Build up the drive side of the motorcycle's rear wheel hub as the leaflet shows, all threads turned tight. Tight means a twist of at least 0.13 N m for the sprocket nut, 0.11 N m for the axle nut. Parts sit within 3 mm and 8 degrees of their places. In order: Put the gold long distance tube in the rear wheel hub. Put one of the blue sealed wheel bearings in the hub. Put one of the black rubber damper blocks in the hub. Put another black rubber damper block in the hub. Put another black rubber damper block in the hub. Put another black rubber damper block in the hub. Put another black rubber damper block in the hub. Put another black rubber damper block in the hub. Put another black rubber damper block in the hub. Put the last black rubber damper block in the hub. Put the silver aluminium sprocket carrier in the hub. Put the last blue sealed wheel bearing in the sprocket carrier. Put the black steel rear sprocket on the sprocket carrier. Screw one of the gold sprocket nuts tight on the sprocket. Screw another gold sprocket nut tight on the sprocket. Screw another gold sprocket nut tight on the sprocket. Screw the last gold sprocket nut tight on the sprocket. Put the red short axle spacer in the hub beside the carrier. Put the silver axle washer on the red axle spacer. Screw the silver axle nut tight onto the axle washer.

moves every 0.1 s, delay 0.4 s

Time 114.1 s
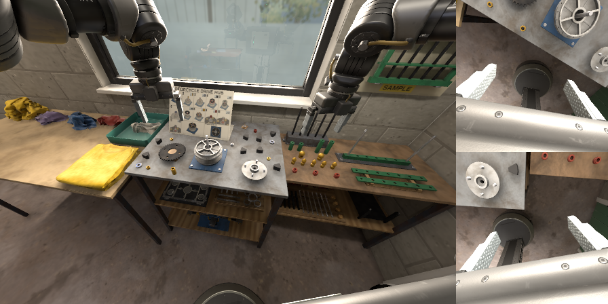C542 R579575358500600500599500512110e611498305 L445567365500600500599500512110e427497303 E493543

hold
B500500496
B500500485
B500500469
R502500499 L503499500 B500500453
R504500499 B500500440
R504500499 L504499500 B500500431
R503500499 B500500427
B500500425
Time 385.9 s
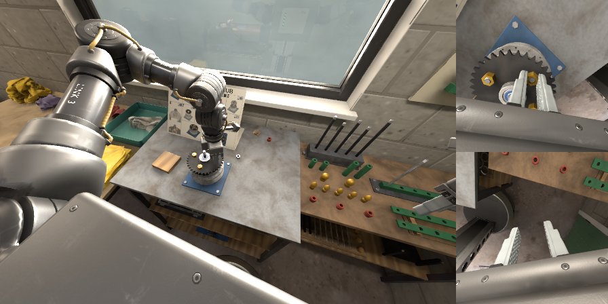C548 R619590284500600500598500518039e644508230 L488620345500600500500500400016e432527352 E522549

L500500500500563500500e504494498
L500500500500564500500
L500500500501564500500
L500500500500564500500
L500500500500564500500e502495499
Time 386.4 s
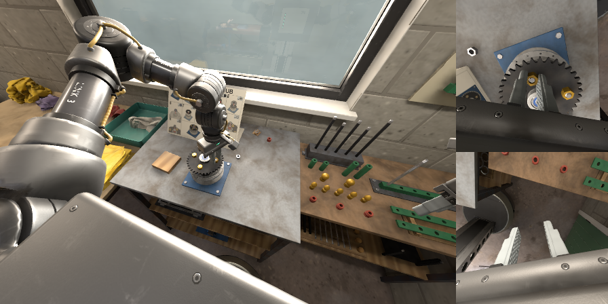C548 R619591284500600500598500518039e645508230 L488620345500600500412500453016e433525352 E522549

L500500500500564500500
L500500500500564500500
L500500500500564500500e500495499
L500500500500563500500
L500500500500564500500
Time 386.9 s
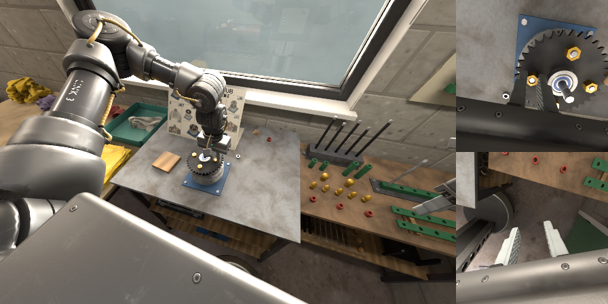C548 R619591285500600500598500518039e645508230 L488620345500600500417500556016e434523351 E522549

L500500500500564500500e502493498
L500500500500564500500
L500500500500564500500
L500500500500564500500
L500500500500564500500e501495499
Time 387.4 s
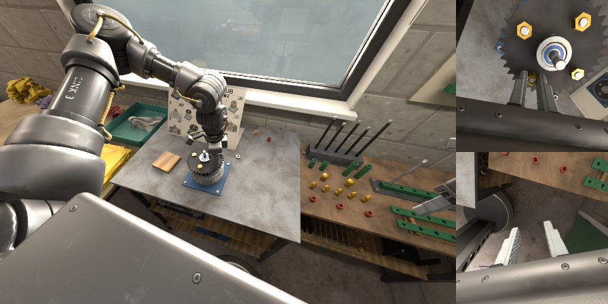C548 R619591284500600500598500518039e645508230 L488620345500600500521500598016e435521351 E522549

L500500500500565500500
L500500500500561500500
L500500500500542500500
L500500500500520500510
L500500500500506500506
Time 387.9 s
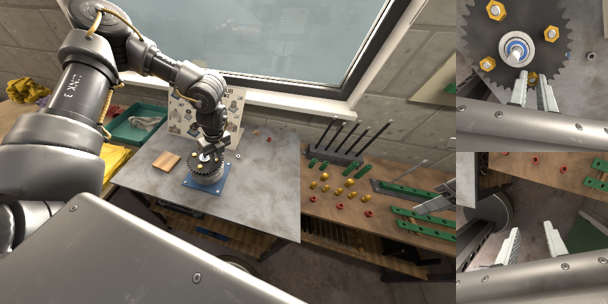C548 R619591285500600500598500518039e645508230 L488620345500600500596500527016e436519350 E522549

hold
hold
L500499500500496500500e501497499
L500499500500476500500e501497499
L500500500500453500500
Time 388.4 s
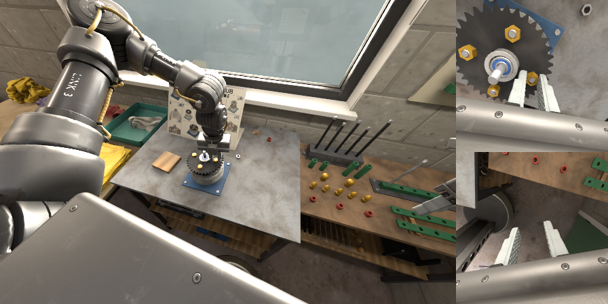C548 R619591284500600500598500518039e644508230 L488621345500600500599500488022e436519350 E522549

L500500500500439500500
L500500500500436500500
L499500500500436500500e498503501
L499500500500436500500
L500500500500436500500
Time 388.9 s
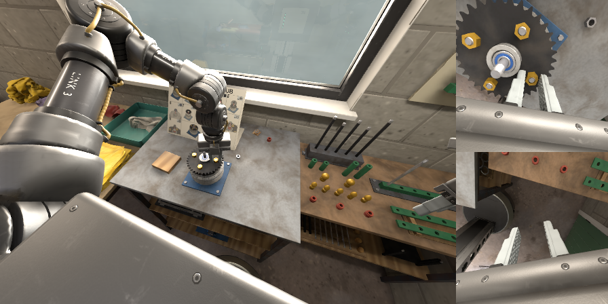C548 R619591285500600500598500518039e644508230 L488620345500600500596500528022e436519350 E522549

L500500499500437500500
L500500500500436500500e498504501
L500500500500436500500
L500500500500436500500
L500500499500436500500e498504501
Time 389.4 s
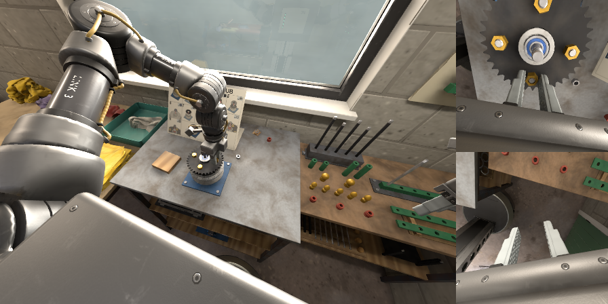C548 R619591285500600500598500518039e644508230 L488620345500600500520500598022e435522351 E522549

L500500500500436500500
L500500500500436500500
L500500500500436500500e499503501
L500500500500437500500
L500500500500436501500
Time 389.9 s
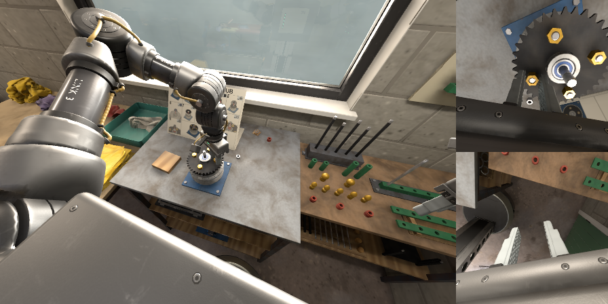C548 R619591284500600500598500518039e644508230 L488620345500600500416500555022e434523351 E522549

L500500500500436500500
L500500500500436500500e501502500
L499500500500436500500
L499500500500436500500
L500500500500436500500
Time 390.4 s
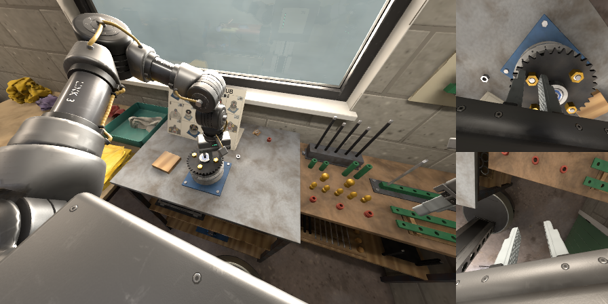C548 R619591284500600500598500518039e645508230 L488621345500600500408500461022e433526352 E522549

L500500500500436500500e499504501
L500500500500440500500
L500499500500458500500
L500500499500479500478
hold
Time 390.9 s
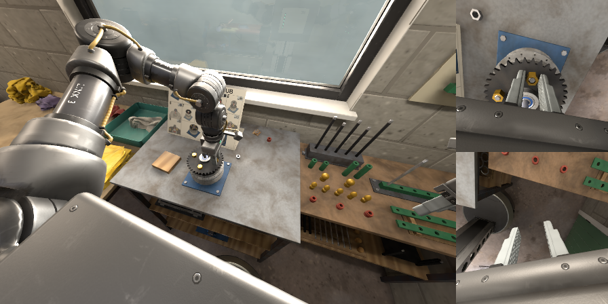C548 R619591284500600500598500518039e645508230 L488621346500600500491500400022e432528353 E522549

hold
hold
hold
hold
L500500500500524500500
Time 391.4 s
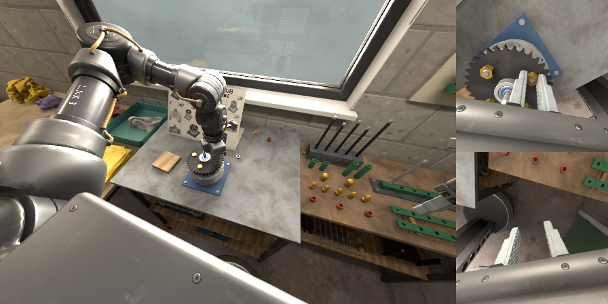C548 R619591284500600500598500518039e644508230 L488620345500600501540500408016e432529353 E522549

L500500500500548500500e501495499
L500500500500562500500
L500500500500564500500
L500500500500565500500e501496499
L500500500500564500500
L500500500500564500500
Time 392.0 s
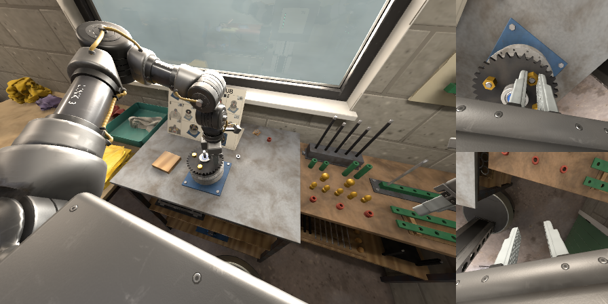C548 R619591285500600500598500518039e645508230 L488621345500600500490500400016e433528352 E522549

L500500500500564500500e504494498
L500500500500565500500
L500500500500564500500
L500500500500565500500
L500500500500564500500e502495499
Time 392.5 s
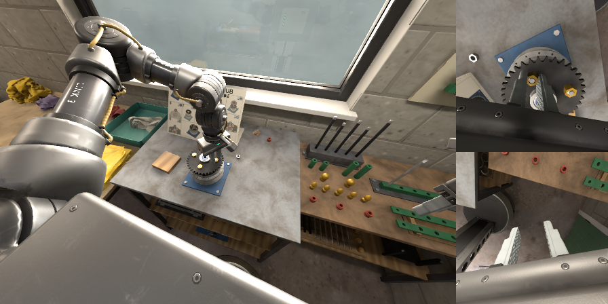C548 R619591284500600500598500518039e645508230 L488621345500600500404500473016e433526352 E522549

L500500500500564500500
L500500500500563500500
L500500500500564500500e501496499
L500500500500564500500
L500500500500564499500e501494498
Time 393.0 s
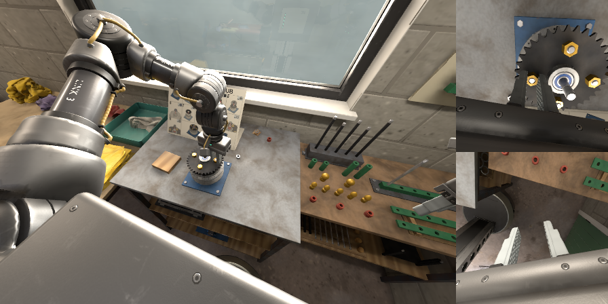C548 R619591285500600500598500518039e645508230 L488621345500600500424500565016e434523352 E522549

L500500500500564499500
L500500500500565500500
L500500500500564500500e503494498
L500500500500564500500
L500500500500563500500
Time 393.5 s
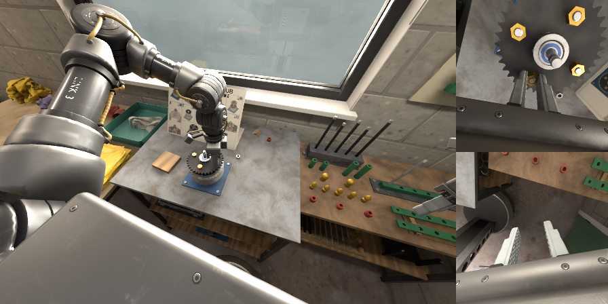C548 R619591285500600500598500518039e644508230 L488621346500600500522500598016e435521351 E522549

L500500500500564500500
L500500500500561500500e504494498
L500500500500541500500
L500500500500520500510
L500500500500506500506
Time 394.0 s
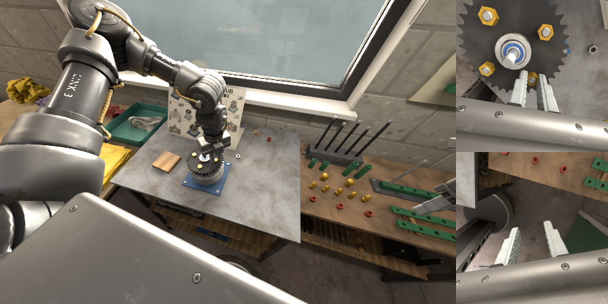C548 R619591284500600500598500518039e645508230 L488621345500600500599500515016e436519350 E522549

hold
hold
L500500500500496500500
L500500500500476500500
L500500500500453500500
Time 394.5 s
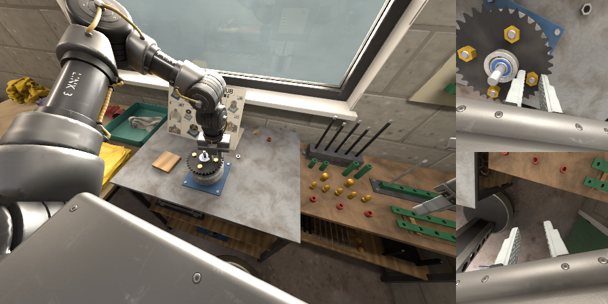C548 R619591284500600500598500518039e644508230 L488621345500600500599500488023e437518350 E522549

L500500500500440500500
L499500500500437500500e498503501
L500500499500436500500
L500499499500436500500
L500500499500436500500
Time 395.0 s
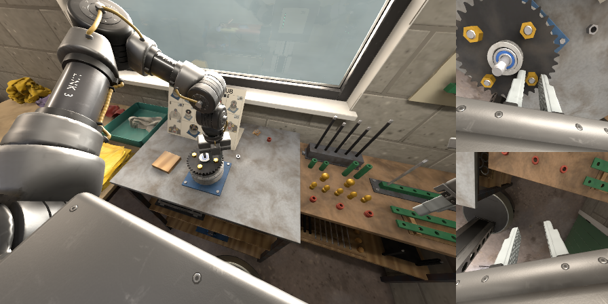C548 R619591284500600500598500518039e644508230 L488621346500600500592500538022e436520350 E522549

L499500500500436500500e498504501
L500500500500436500500
L500500500500436500500
L500500500500437500500e499504501
L500500500500436500500
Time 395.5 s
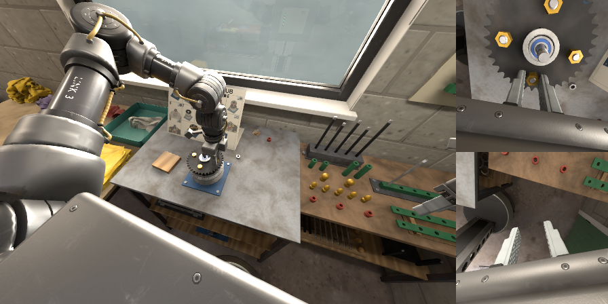C548 R619591284500600500598500518039e645508230 L488621345500600500498500600022e435522351 E522549

L500499500500436500500
L500500500500435500500e499504501
L500500500500437500500
L500500500500436500500
L500500500500435500500e498505501
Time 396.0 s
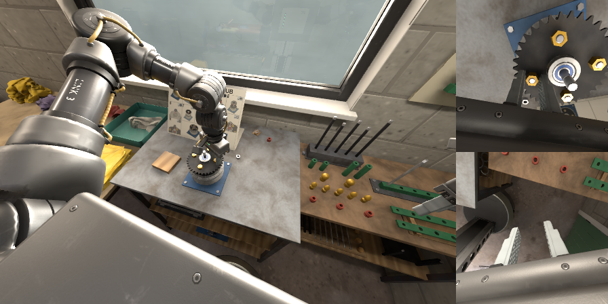C548 R619591284500600500598500518039e644508230 L488621345500600500416500555022e434524352 E522549

L499500500500435500500
L500500500500437500500
L500500500500437500500e499503501
L500500500500436500500
L500500500500436500500
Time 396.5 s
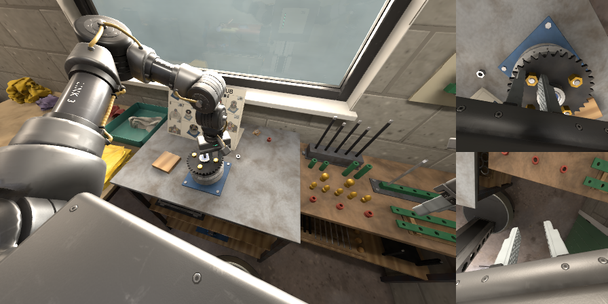C548 R619591284500600500598500518039e644508230 L488621345500600500418500442022e433526352 E522549

L500500499499435500500e499504501
L500500500499440500500
L500500500500458500500
L500500500500480500478
hold
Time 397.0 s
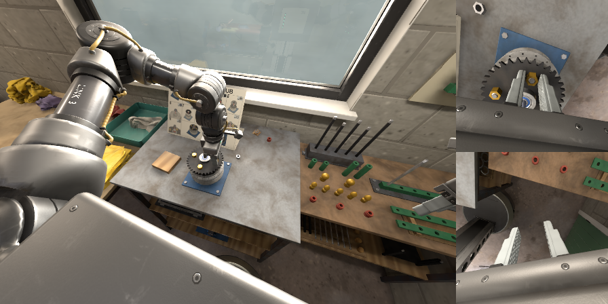C548 R619591284500600500598500518039e644508230 L488621345500600500501500400022e432528353 E522549

hold
hold
hold
hold
L500500500500523500500e501496499
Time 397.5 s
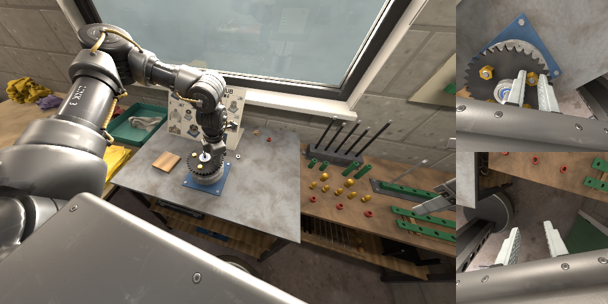C548 R619591284500600500598500518039e645508230 L488621345500600500539500408016e432529353 E522549

L500500500500545500500
L500500500500559500500
L500500500500560500500e502496499
L500500500500560500500
L500500500500561500500
L500500501500560500500e502495499
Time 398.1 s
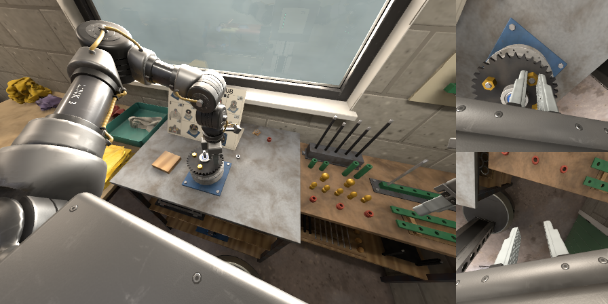C548 R619591284500600500598500518039e644508230 L488621345500600500492500400016e432528353 E522549

L500500501501561500500
L500500501501560500500
L500500501500560500500
L500500501500561500500e503493498
L500500501500561500500
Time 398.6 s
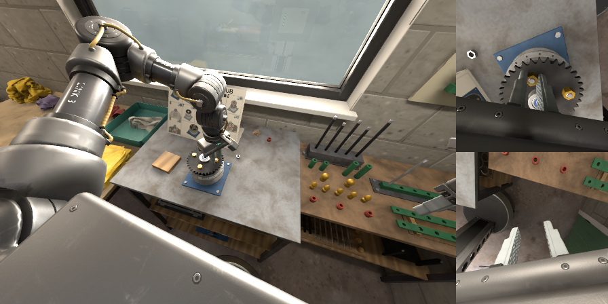C548 R619591285500600500598500518039e645508230 L488621345500600500411500455016e433526352 E522549

L500500501500560500500
L501500501500561500500
L501500501500560499500e501495499
L501500501500560499500
L501500501500561500500
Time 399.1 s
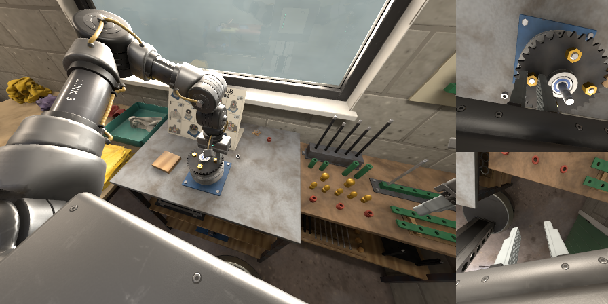C548 R619590285500600500598500518039e644508230 L488621346500600500415500553016e434524352 E522549

L501500501500561500500
L501500501500560500500e503494498
L501500501500559500500
L501500501500546500500
L501500501500533500500
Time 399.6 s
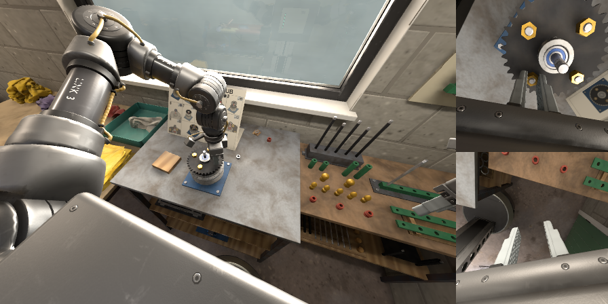C548 R619591284500600500598500518039e645508230 L488621346500600500501500600016e435522351 E522549

L501500501500524500500
L501500501500521500500
L501500501500513500500
hold
L501500501500502499500
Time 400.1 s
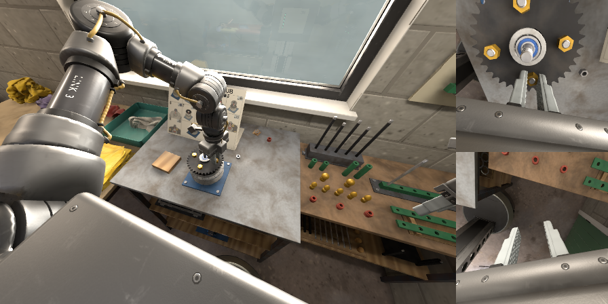C548 R620591285500600500598500518039e645508230 L488621346500600500567500574016e436520351 E522549

hold
hold
L500500500500500500500
hold
hold
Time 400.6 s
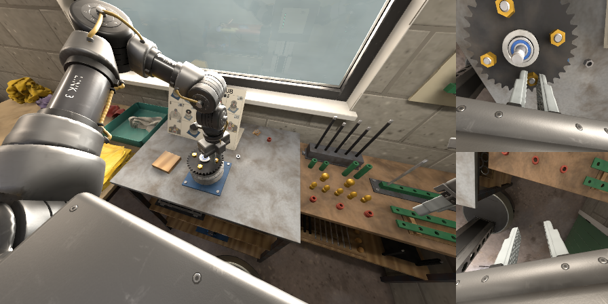C548 R619591285500600500598500518039e645508230 L488621346500600500575500566016e435520351 E522549

hold
L500500500500500500510
L500500500500500500506
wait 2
L500499500
L500492502
L500483505500500500515
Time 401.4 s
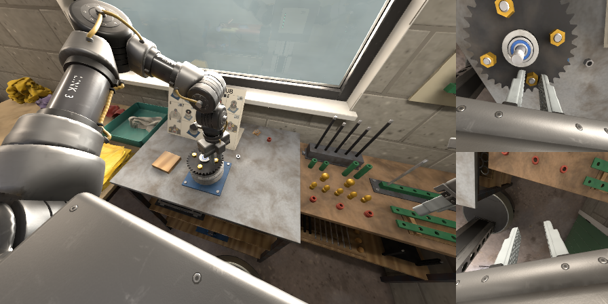C548 R619591284500600500598500518039e644508230 L488621346500600500575500566022e435520351 E522549

L499480519500497500500
L496483537500492500500
L491488550500487500500
L486491554500485500500
L477493551500484500500
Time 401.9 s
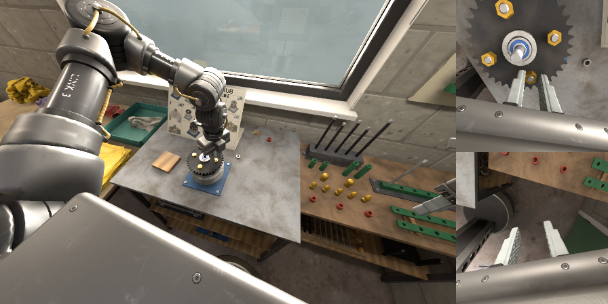C548 R619591284500600500598500518039e644508230 L488617347500600500575500566032e434517349 E522549

L467493545501483500500e482500497
L460499537501483500500e477502497
L459505530501485500500
L469515520500488500500
L483522511500492500500e489523505
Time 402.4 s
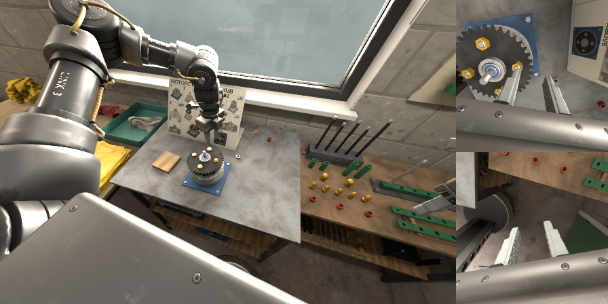C549 R619591284500600500598500518039e644508230 L479611373500600499556501583037e427518348 E522549

L495518504e494521505
hold
hold
hold
hold
